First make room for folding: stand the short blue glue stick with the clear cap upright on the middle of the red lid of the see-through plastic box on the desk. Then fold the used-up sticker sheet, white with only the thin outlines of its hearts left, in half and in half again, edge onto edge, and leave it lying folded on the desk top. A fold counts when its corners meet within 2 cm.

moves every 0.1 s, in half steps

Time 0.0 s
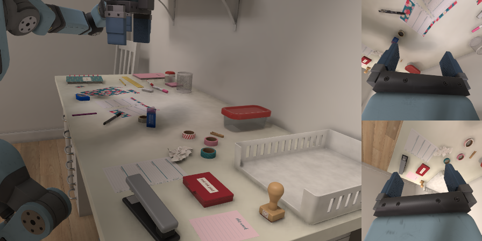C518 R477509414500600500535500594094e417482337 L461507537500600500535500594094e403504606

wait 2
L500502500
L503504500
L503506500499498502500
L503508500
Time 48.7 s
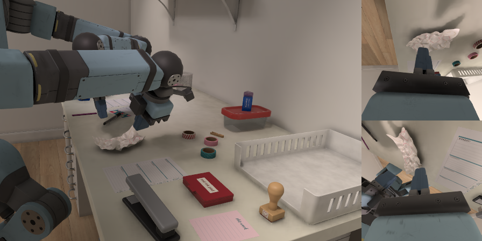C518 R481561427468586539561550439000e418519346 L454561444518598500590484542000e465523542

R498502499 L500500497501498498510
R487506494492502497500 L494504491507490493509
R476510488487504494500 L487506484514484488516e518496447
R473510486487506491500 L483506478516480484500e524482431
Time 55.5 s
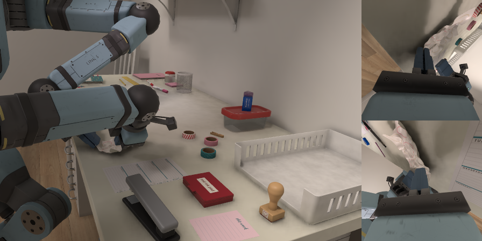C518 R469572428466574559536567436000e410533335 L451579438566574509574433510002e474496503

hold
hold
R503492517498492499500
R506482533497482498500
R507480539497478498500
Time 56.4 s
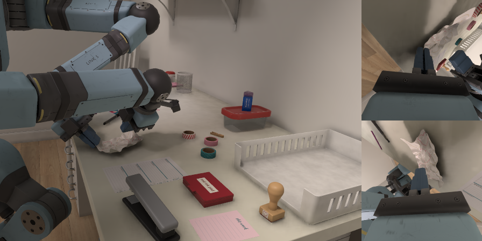C518 R471567441456577546553564444000e417527352 L451579438566574509574433510002e474496503

R507502539497480498500
R505500523497486498500
hold
R500500500
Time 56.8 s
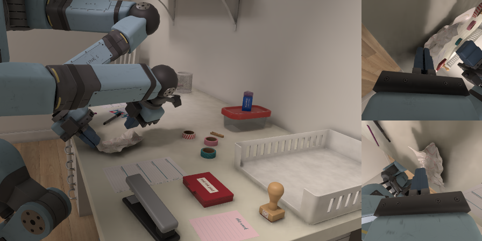C518 R472567446453578540559562449000e420525361 L451579438566574509574433510002e474496503

hold
R500504500
R505520503503500502500
R508536506507500507500 L500500500
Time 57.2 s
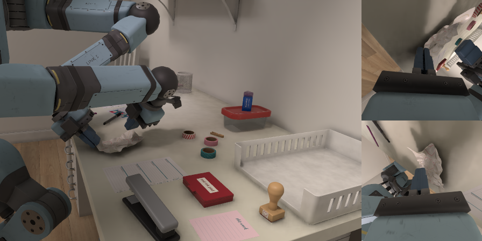C518 R473569446452578541559563449000e419526362 L451579438566574509574433510002e474496503

R509542509507500510500
R509540509507500507500
R508532506
R508526503502500501500
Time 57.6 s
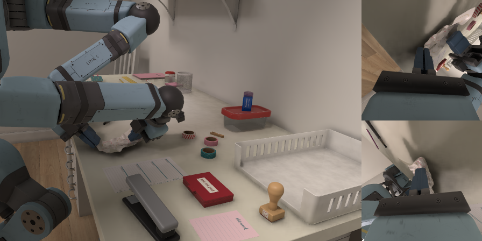C518 R474577448448573544555568452000e419531368 L451579438566574509574433510002e474496503

R509522501
R506516502
R503510502
R503508500
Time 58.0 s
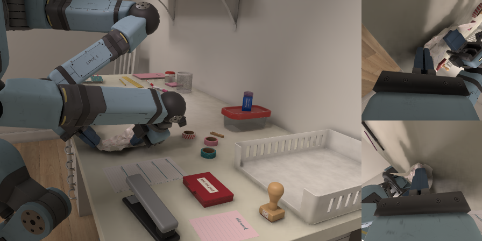C518 R476580448448572545555569453000e418531372 L451579438566574509574433510002e474496503

hold
hold
L502494501487498508500
L503490502474498516500
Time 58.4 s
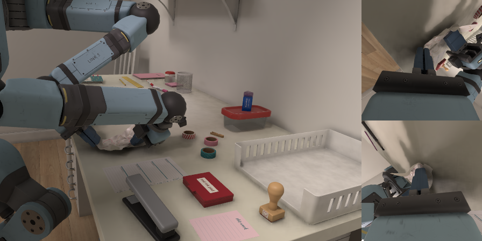C518 R476580448447572545555569453000e419531372 L451578438563577504576437515002e474496506

L504488505470498518500
L504488505468498517500
L505486503468498517500e491500579
L505486503470498518500e489500578
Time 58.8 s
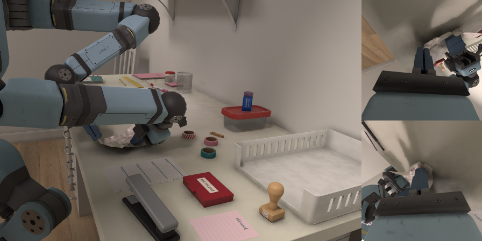C518 R476580448447572545555569453000e418531372 L451575439553584486583453529002e473496523

L505488506470498518500e484502579
L505490506470498518500
L507490507470496518500
L509490509470494518500
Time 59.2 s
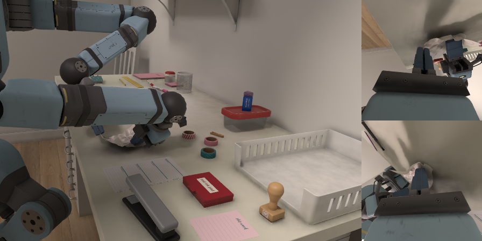C518 R476580448447572545555569453000e419532372 L453572440542585468587472540002e469498540

L510492510470492518500
L509494511472490519500
L511494512472490519500
L512496514472490519500e466510562
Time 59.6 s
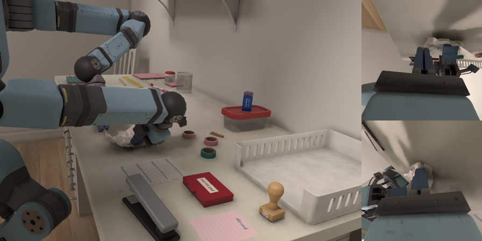C518 R476580448448572545555569453000e419532372 L455570443532582452586495550002e462501556

L514496515472490519500e466506559
L514496515472490519500
L514498515473490518500
L515496513473490518500
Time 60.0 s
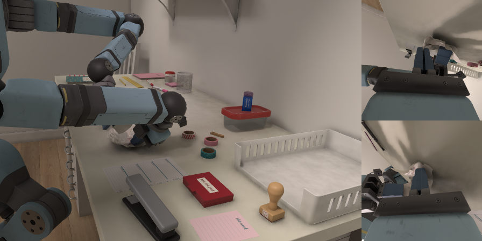C518 R476580448448572545555569453000e419532372 L458569446526574438581518555002e454504569

L515498513473488520500
L514500515478486521500
L512500514482482522500
L515502513487480525500
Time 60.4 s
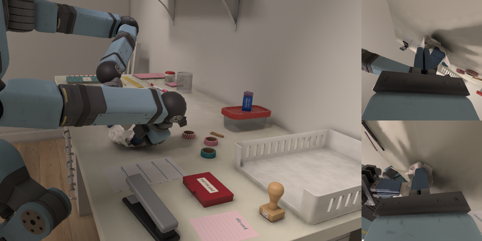C518 R476580448448572545555569453000e419531372 L460569449522567429569540560002e448506576

L515504513492480526500
L514504515492478526500
L512506514492478526500
L515506513492478526500
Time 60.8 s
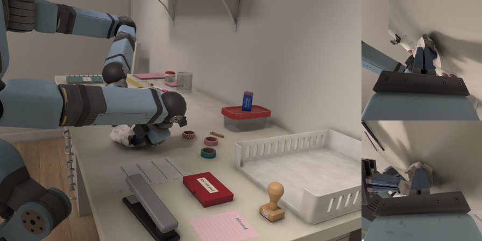C518 R476580448448572545555569453000e419532372 L463570452520567428549556566002e445507579

L515506513492478526500
L515508513492478526500e494492508
L514508512495482528500e500488500
L515510513501486530500
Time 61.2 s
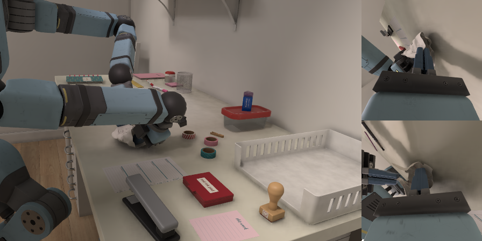C518 R476580448448572545555569453000e419532372 L466571455517567428526567569002e443506581

L515514513505488531500
L514514512506490533500
L512514514506492533500
L512512514507492532500
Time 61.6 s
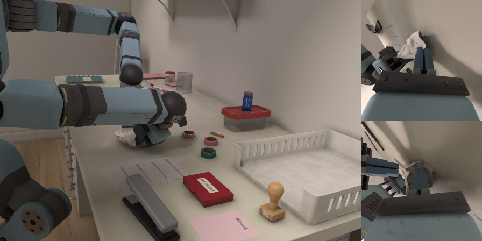C518 R476580448448572545555569453000e419532372 L469574458504573432503568573002e445503580

L508508506505496521500
L504504501
hold
hold
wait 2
